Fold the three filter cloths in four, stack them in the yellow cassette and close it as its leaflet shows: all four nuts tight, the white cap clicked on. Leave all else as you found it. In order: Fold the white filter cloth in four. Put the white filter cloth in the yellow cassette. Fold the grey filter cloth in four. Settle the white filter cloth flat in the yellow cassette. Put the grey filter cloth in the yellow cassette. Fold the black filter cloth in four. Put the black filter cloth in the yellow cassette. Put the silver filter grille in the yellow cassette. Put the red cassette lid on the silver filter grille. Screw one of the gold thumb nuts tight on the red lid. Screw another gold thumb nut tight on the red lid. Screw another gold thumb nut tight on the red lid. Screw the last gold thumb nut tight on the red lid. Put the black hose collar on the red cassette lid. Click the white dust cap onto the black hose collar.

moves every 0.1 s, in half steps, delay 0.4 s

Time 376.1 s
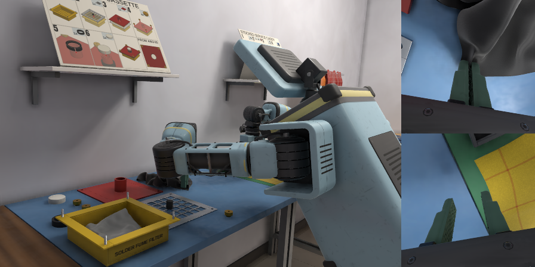C509 R557587599501600500581499559035e629538626 L489603560500600500543500590002e480558484

R487502504500516500500 L511500488499498499500
R486502502500516500500 L511500488
R487502501500516500500 L511500488500498500500
R489500502500516500500 L511500488500498500500
R487500504501516501500 L511500488500496500500
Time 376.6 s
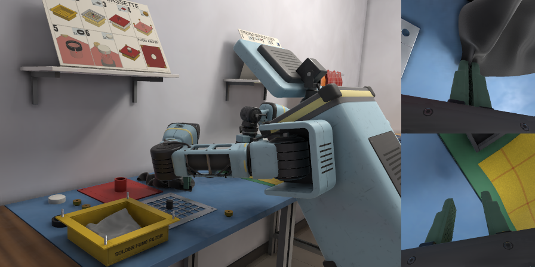C509 R554588599500600500589500546035e626539625 L492603557500600500541500591002e479559481

R487502504501516501500 L511500488
R486502502500516500500e493494498 L511500488500498500500
R487502501500516500500 L511500488500498500500
R489502502500516500500 L511500488
R489502502500516500500 L512500489500498500500
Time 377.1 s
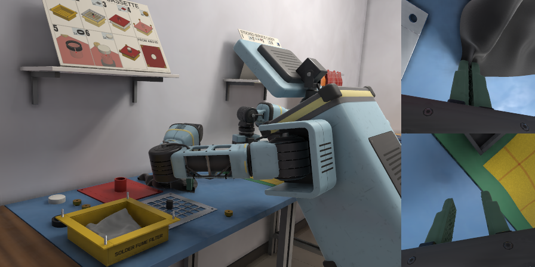C509 R550588600500600500595500532035e623539625 L495603554500600500539500592002e478560479

R489502502500518500500 L510500491
R489502502500516500500 L509500489499498499500
R489502502500516500500 L509500489499498499500
R487502501500516500500 L510500491500498500500
R489504499500516500500 L512500489500498500500
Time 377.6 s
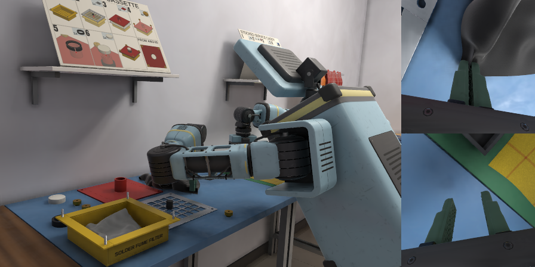C509 R547588601500600500599500517035e620538624 L498603551500600500538500593002e477560476

R487504501501516501500 L510500491500498500500
R489502502501516501500 L510500491500498500500
R490502501500516500500 L510500491500498500500
R489502499500516500500 L510500491500498500500e496494493
R487502501500516500500 L510500491500498500500
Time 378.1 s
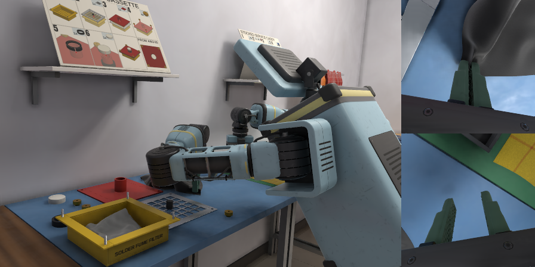C509 R544589601500600500600500502035e617538623 L500603548500600500536500593002e477561475

R489502502500516500500 L509500489500498500500
R489502502500516500500 L510500491500498500500
R487504501500516500500 L510500491500498500500
R489502499500516500500 L510500491500498500500
R490502501500518500500e492496497 L510500491
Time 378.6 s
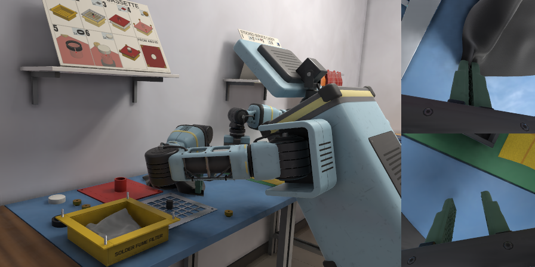C509 R541590601500600500599500487035e615539622 L503603545500600500534500594002e476560473

R489502502500518500500e494492497 L509500492500498500500
R489502502501516501500 L509500492500496500500
R490502501501512501500 L508500490
R492502500500510500500 L506500492
R494502500500510500500 L506500495
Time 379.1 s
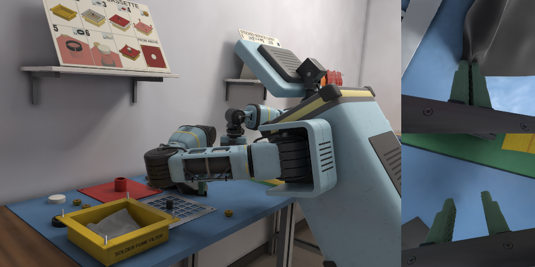C509 R538590602500600500596500471035e612538621 L506603543500600500533500594002e476561472

R496500501500506500500
L501500499
L501500499
hold
hold
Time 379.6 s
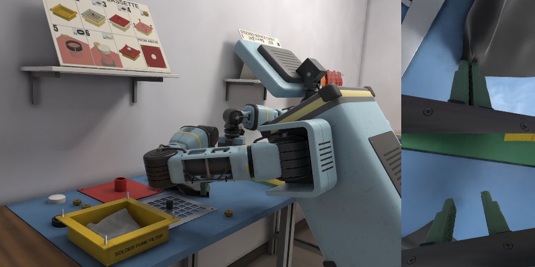C509 R536591602500600500593500462035e610538621 L507603541500600500532500595002e476561471

R499500499500496500500
R496500498500492500500
R492502497500486500500
R490502495500482500500
R488502495500476500500
R486500496500472500500
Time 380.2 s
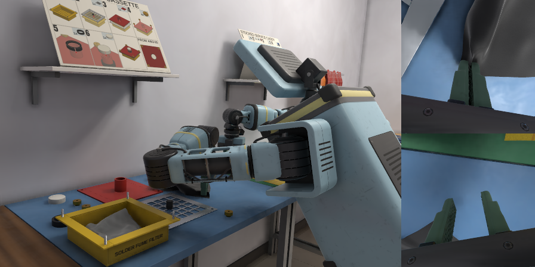C509 R535591602500600500593500464035e610538621 L508603541500600500532500595002e476561471

R486502496500470500500
R486502494500470500500
R486502494500470500500
R485500495500470500500
R485502495500470500500
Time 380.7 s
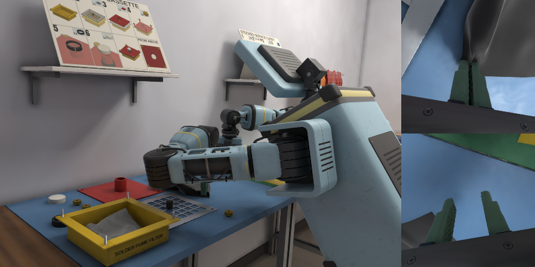C509 R532591601500600500599500484035e607539619 L508603541500600500532500595002e476561471

R485502495500470500500
R485500495500470500500
R485500495500470500500
R486502494500470500500
R488502495500470500500
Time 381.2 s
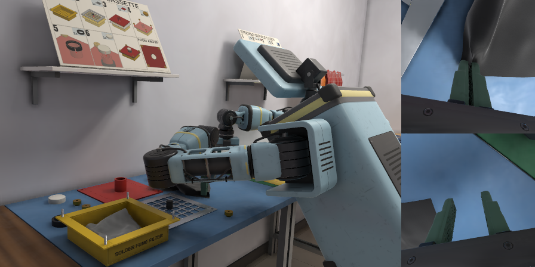C509 R528592599500600500599500513035e603540618 L508603541500600500532500595002e476561471

R486500496500472500500
R485500495500470500500
R483502493500470500500
R485502495500470500500
R486504494500470500500
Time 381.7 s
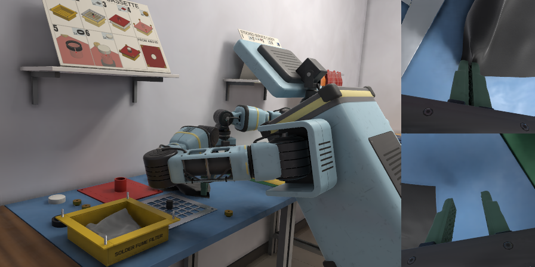C509 R525592598500600500592500540035e599540616 L508603541500600500532500595002e476561471

R486504494500470500500
R485506492500470500500
R485506492500470500500
R483506493500470500500
R483506493500470500500
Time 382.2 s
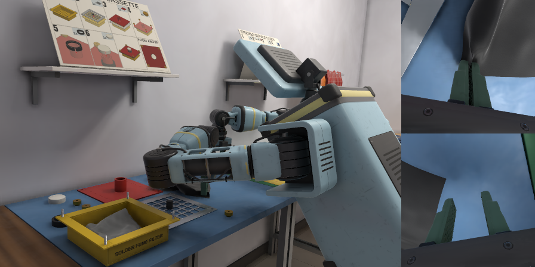C509 R520592596500600500577500564035e595541613 L508603541500600500532500595002e476561471

R485506492500470500500
R485506492500470500500
R483506493500472500500
R485506492500472500500
R485506492500470500500
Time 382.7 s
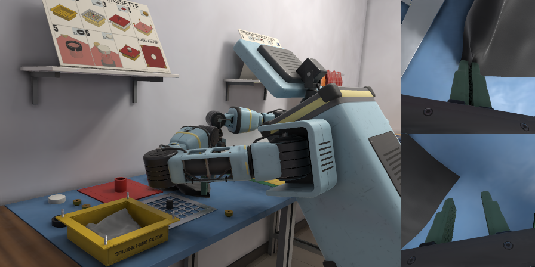C509 R516594594500600500556500583035e591542611 L508603541500600500532500595002e476561471

R485506492500470500500
R485508492500470500500
R486508494500470500500
R488512495500474500500
R492516497500480500500
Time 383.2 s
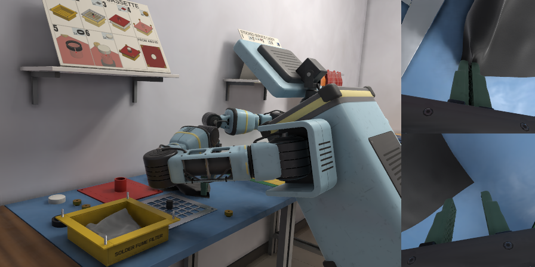C509 R512595592500600500531500595035e587543608 L508603541500600500532500595002e476561471

R494520497500484500500
R497518497500488500500
R500512500
hold
R500500500
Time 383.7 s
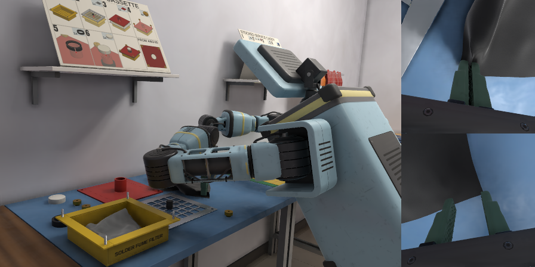C509 R509599591500600500508500600035e584545605 L508603541500600500532500595002e476561471

hold
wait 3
R500500500500498500500
R499502499
R500502497500498500500
R500502497500496500500
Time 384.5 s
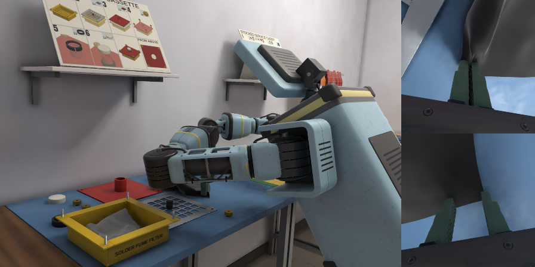C509 R509601591500600500505500600035e584546605 L508603541500600500532500595002e476561471

R499502499500496500500
R499504499500496500500
R500506497
R500508497
R500508500
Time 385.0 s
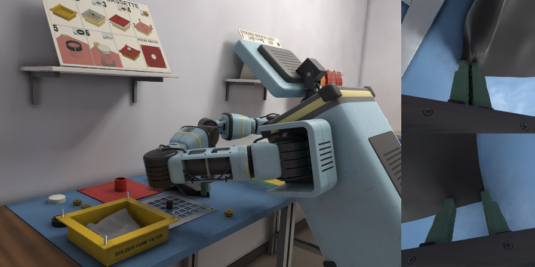C509 R508601590500600500502500600035e584546605 L508603541500600500532500595002e476561471

hold
R500504500
hold
hold
hold
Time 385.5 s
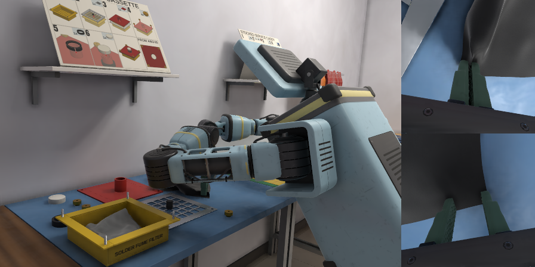C509 R508603590500600500501500600035e584547605 L508603541500600500532500595002e476561471

hold
R500504500
R500506500
R500508500
R499506501
R500508500
R500508500
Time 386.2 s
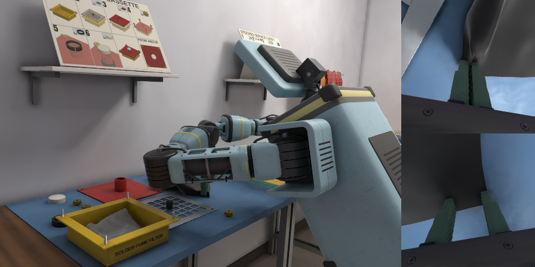C509 R508604590500600500501500600035e584548605 L508603541500600500532500595002e476561471

hold
hold
R500508500501498499495
R500508497
R500508497501500499496
R502508496
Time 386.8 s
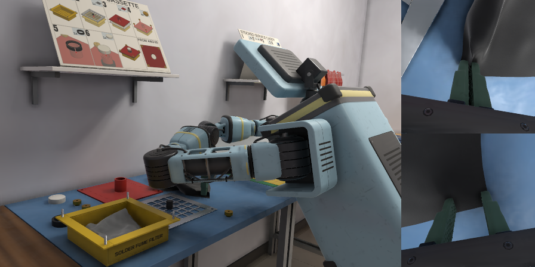C509 R508604590500600500501500600035e584548605 L508603541500600500532500595002e476561471

R500506497500500500496
R500508494
R500508497500500500495
R502506496
R500508497501500499496
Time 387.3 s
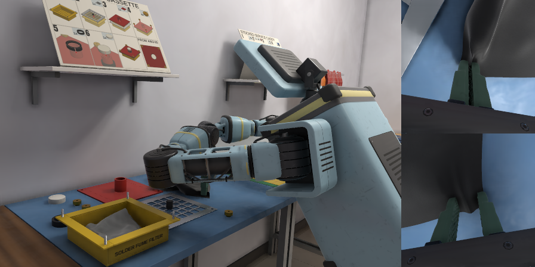C509 R508604589500600500500500600022e584548605 L508603541500600500532500595002e476561471

R502508496
R502508496500500500496
R500506494
R500508497500500500497
R500508494
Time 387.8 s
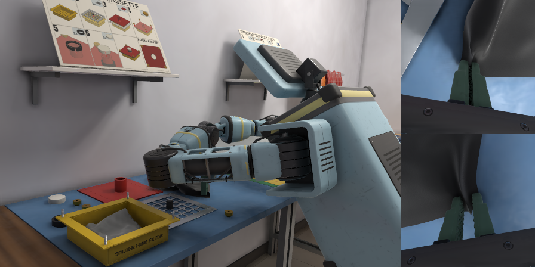C509 R508604588500600500500500600014e583548604 L508603541500600500532500595002e476561471

R502508496501500499495
R500506494
R500508497499500499500
R500508497
hold
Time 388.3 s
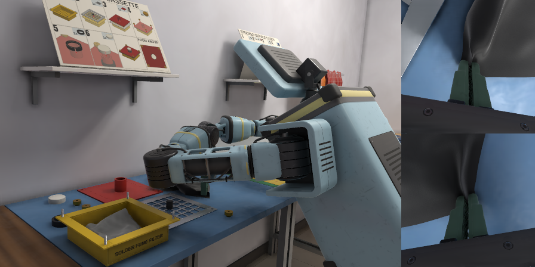C509 R508604587500600500500500600002e583548604 L508603541500600500532500595002e476561471

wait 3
R506502497500502500500 L500498500
R513498494500506500500 L503494497
R522492494500510500500 L506490497499502499500
R526486493500514500500 L507488496499504499500
R534484490500516500500 L510488496500506500500
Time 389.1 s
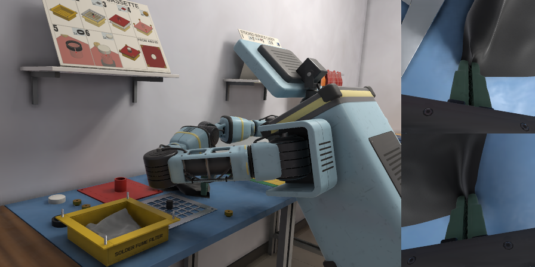C509 R509604586500600500501500600002e583548604 L508603541500600500532500595002e476561471

R542484489500520500500 L513490494500508500500
R546486488500522500500 L514490495500508500500e499486501
R546490488499522499500 L514490495500508500500e497482500
R546492488499520499500 L514492495500508500500e497480500
R547492487499520499500 L516492497500508500500e498480504
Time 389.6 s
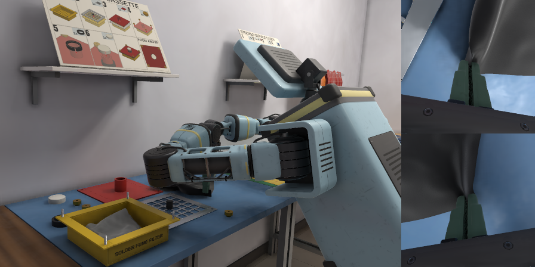C509 R517601584500600501515500599002e589546609 L510600540500600500536500593002e476560471

R546490485500522500500 L516490497500508500500e500484506
R548488484500522500500 L517486495500510500500
R549484483500520500500 L519484494500512500500
R551482481500520500500 L522484494500514500500
R549482480499520499500 L523482495499514499500
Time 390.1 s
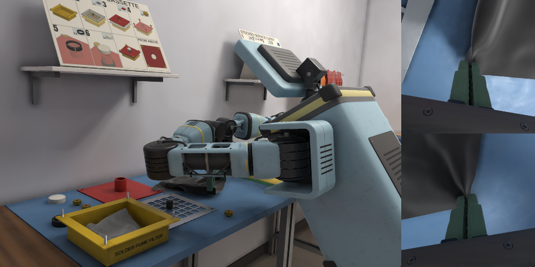C509 R529598580500600500534500594002e598545615 L514598538500600500543500590002e475555472

R549482480499520499500 L523482495499512499500
R548478478500520500500 L523478495500512500500e501474510
R546474480500520500500 L523474493500514500500e500460506
R539468481499514499500 L522468491500512500500e501464507
R533462483499510499500e514474504 L520464493500508500500e502474509
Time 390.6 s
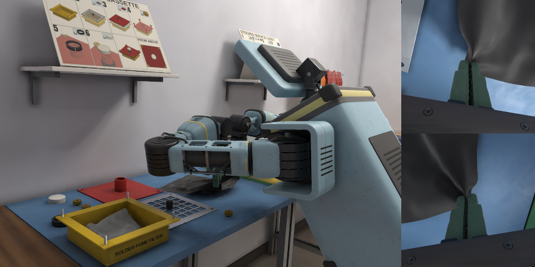C509 R543594575500600500551500586002e606543619 L519593537500600500553500585002e476553474

R531458483500508500500e514468501 L520458493500506500500e504472510
R529452484500506500500 L519452491500506500500e503456503
R528452483499506499500 L520452490500506500500e504448502
R526452484500506500500 L520450490499506499500e506452503
R525450486500506500500 L519450491499506499500e505464506
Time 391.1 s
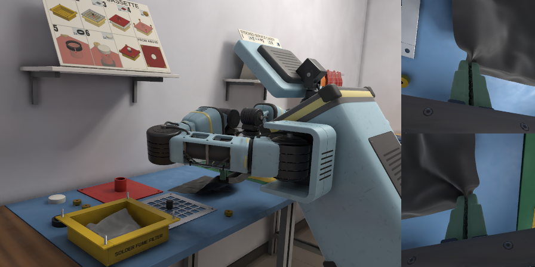C509 R553585570500600500561500579002e611537621 L525584535500600500561500579002e476544476

R525450486500506500500e503484497 L517450492500506500500e507466505
R520448487500506500500e506470495 L516450494500506500500e508454500
R516450488e506462492 L513448494500506500500e509448495
R512446492499502499500 L510446496e509454495
R507446496499502499500 L506444497e510460496
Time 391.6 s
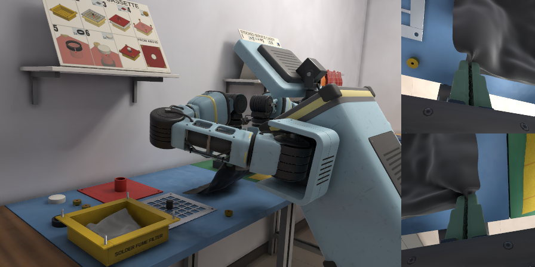C509 R560571566500600500565500576002e613530621 L530571532500600500565500576002e478532477

R500444500 L501442501e512458495
R499442501 L499442501e513450488
R499442501 L499442501e515450487
R500444500 L499444501501500499500
R500450500 L500450500
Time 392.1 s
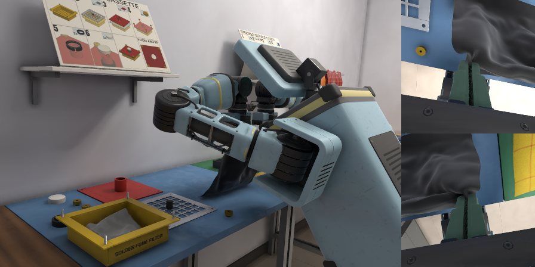C509 R563557564500600500567500574002e614521619 L533556531500600500567500574002e481520476

R499458501 L500460500
R499470501 L499470501
R500480500 L499478501
R500490500
L500498500
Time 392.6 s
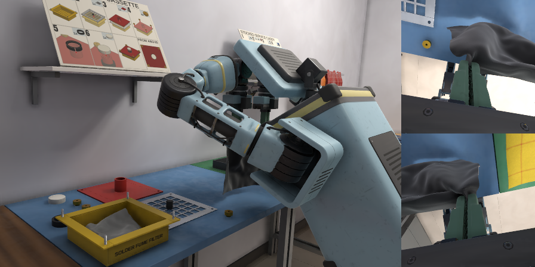C509 R563543564500600500567500574002e614514616 L532542531500600500567500574002e484511475

L500500500
hold
hold
R500500500500504500500
R500500500500508500500
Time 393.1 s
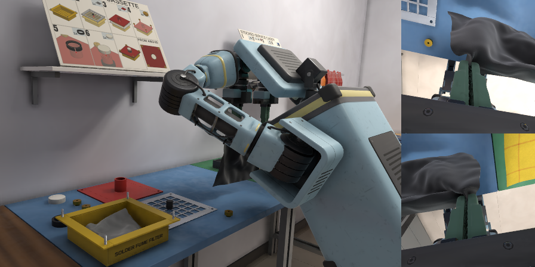C509 R563540564500600500567500574002e614513615 L532540531500600500567500574002e485510475

R500500500500512500500 L500502500
R499500501500514500500
R499502501500518500500 L500504500
R500502500501522501500e509488498
R500502500501524501500 L500504497
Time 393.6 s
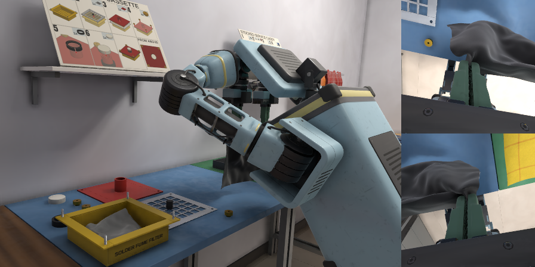C509 R563540564500600500571500571002e614513615 L532540531500600500567500574002e485510475

R500500500500524500500
R500502500500524500500 L500504500
R500500500500524500500 L500504500
R500502500500524500500
R500502500500522500500 L501502499
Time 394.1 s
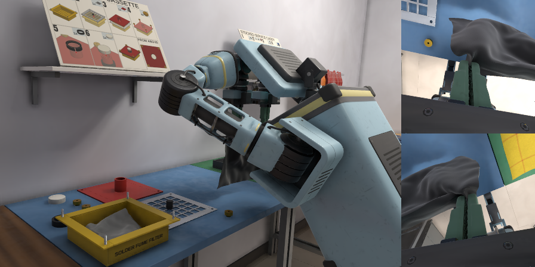C509 R563541564500600500583500556002e615511615 L532540531500600500567500574002e484510475

R500504500500522500500 L500504500
R500504500500524500500 L500504500
R500504500500524500500e507490496 L500504500
R500504500500524500500 L500504500
R500504500500524500500 L500504500
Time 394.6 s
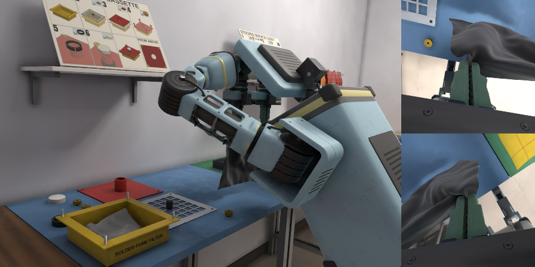C509 R563541565500600500593500536002e616510614 L532541531500600500567500574002e484510475

R500504500500522500500 L500504500
R500504500500520500500
R500502500500518500500 L500502500
R500502500500514500500 L500502500
R500502500501508501500
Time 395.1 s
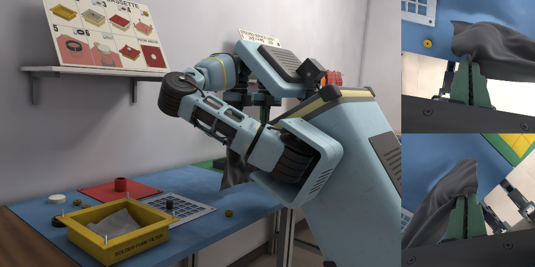C509 R563542564500600500599500515002e618508614 L532542531500600500567500574002e484511475

R501500501501504501500
R501500501500502500500
R500500500
hold
hold
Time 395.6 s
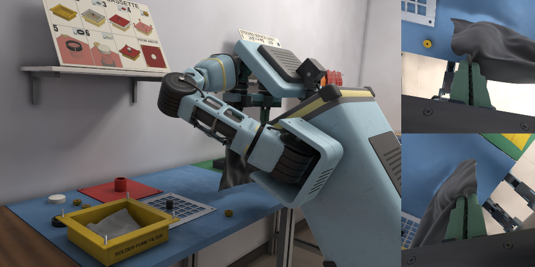C509 R563543564499600500600501505002e619507614 L532543531500600500567500574002e484511475

hold
hold
R500502500500498500500 L499502499499502501500
R500504500500496500500 L499506499
R501508501500494500500 L500510500
R501512501500492500500 L499512501
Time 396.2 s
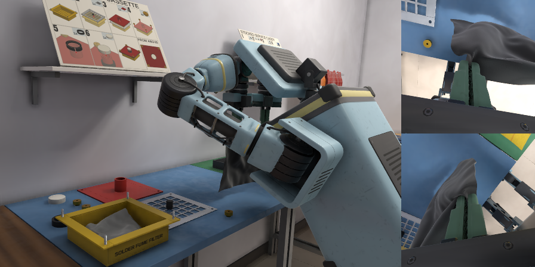C509 R563543564500600500600500505002e618507614 L532543531500600500567500574002e484511475

R499516501501490499500 L499516501
R497518503501488499500 L496518501
R496520504499488499500e498508504 L493520504501500501500
R493520507499488499500 L491522508
R489522512500488500500 L488522511
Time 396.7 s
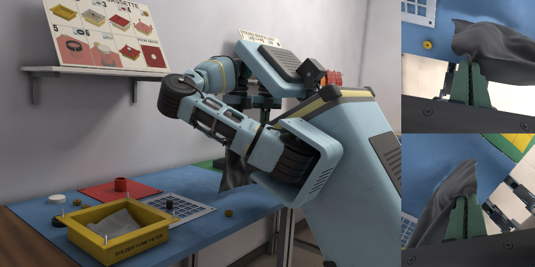C509 R563545565500600500599500511002e618509615 L532546531500600499568500574002e483513475

R484524515500488500500 L485524513
R481524517500488500500 L482524516
R481526517500486500500 L481524517
R481526517500486500500 L478524517
R481524517501488501500 L479524519
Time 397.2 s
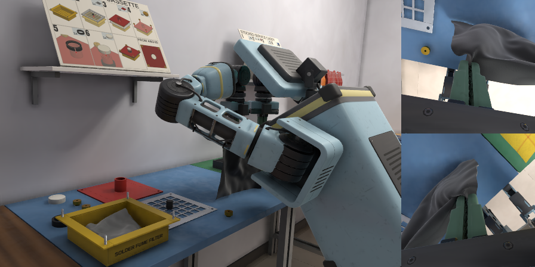C509 R560551567500600500597500522002e617513616 L529551533499600500567500574002e482516475

R481524517501488501500 L481524517
R481524517500486500500 L481526517
R481524517500488500500 L479526519
R481526517500488500500 L481524517
R481526520500488500500 L481524517
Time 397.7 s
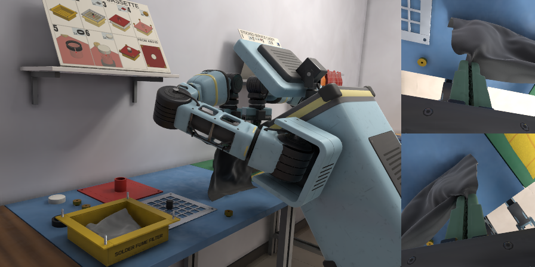C509 R555558572500600500594500534002e614518618 L524558538500600500568500574002e481521477

R482524519500490500500 L481524517e499506501
R481522517500492500500 L481524517e499506501
R481524517500492500500 L481522517
R479526519500490500500 L479524519
R479524519501490501500 L479524519
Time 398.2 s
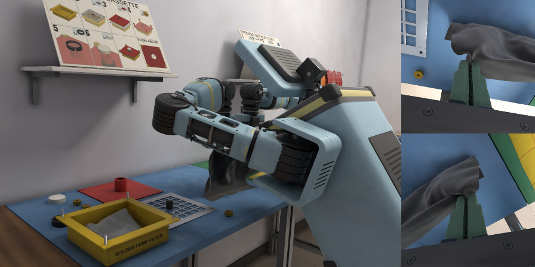C509 R549565577500600500590500544002e612524619 L519565543500600500568500574002e480525478

R481524517501490501500 L479524519
R481524517500492500500 L479524516
R481524517500492500500e493506498 L479524516
R481524517500490500500 L481524517
R481522517500490500500 L479524519
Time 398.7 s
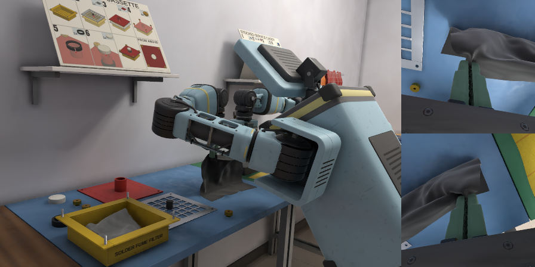C509 R544571582500600500586500551002e610528619 L514571548500600500568500574002e479528479

R481524517500492500500 L479522519
R482522516500492500500 L484520515
R485516513501492501500 L487516512
R490512509 L490512509
R494508505500498500500 L493508507
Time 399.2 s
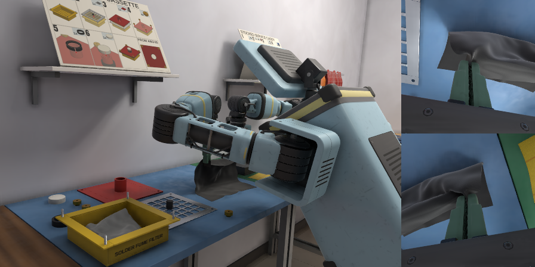C509 R539577586500600500582500558002e608531619 L508577553500600500568500574002e479533481

R497504503 L496504504
R499500501500498500500 L499502501
hold
R500500500
hold
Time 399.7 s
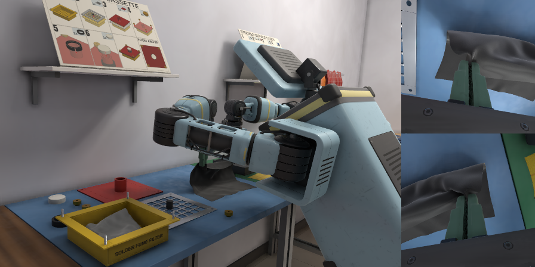C509 R536580589500600500579500561002e607533619 L505580555500600500567500574002e479534483

L501500499
R503502497 L503500497
R506502492 L505502493500502500500
R509504489 L506504489
R509506486500498500500 L508506488
R512508484 L512508486500502500500
R515508481499498499500 L512510484e496498490
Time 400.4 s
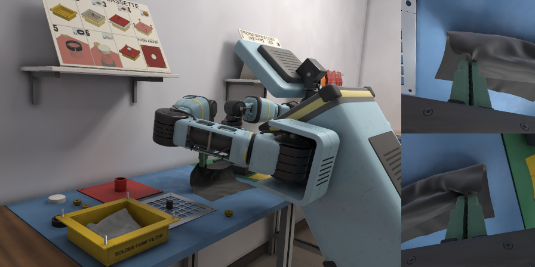C509 R537581588500600500579500561002e607533619 L506581555499600500568500574002e479534482

R517508480 L514508482499502499500
R515510481500498500500 L512508481499502499500
R515510481500498500500 L512510481
R515510481500498500500 L512510484500504500500
R514512482500498500500 L512512486
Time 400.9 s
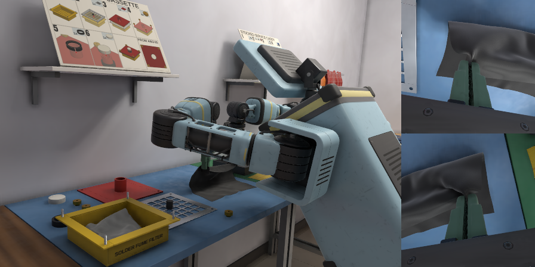C509 R540582584500600500578500562002e608534619 L509583551499600500569500573002e478535479

R512514484 L511516485
R512516484500498500500 L511516485500502500500
R512516484 L509516486
R512518484 L509516486500502500500
R512518484 L509518486500502500500
